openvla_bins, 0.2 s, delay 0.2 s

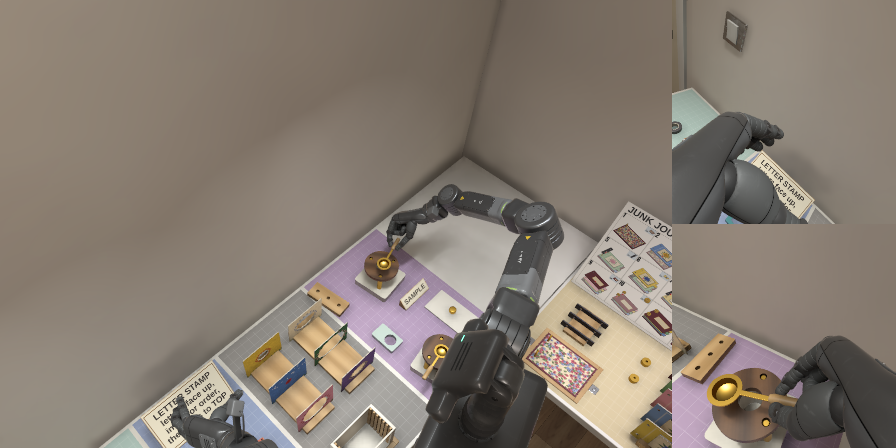R 176 62 1731, -30 88 37, -84 -43 34, 0, tips 15 38 124, 16 60 125, 7 45 63, -10 43 56, -22 41 51. L -253 350 1169, -7 -31 95, 99 -16 2, 96, tips 15 12 123, 21 -106 124, 4 -106 125, -13 -107 122, -28 -104 102. Base. Camera 2336, 1 -62 -78

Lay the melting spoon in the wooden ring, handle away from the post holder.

129 132 139 128 131 133 0 128 128 128 128 128 128 128 128 128 128 128 128 128 128 128 128 128 128 128 128 128 255 128 128 128 128 128 128 128 128 128 128 128 128 128 128 128 128 128 128
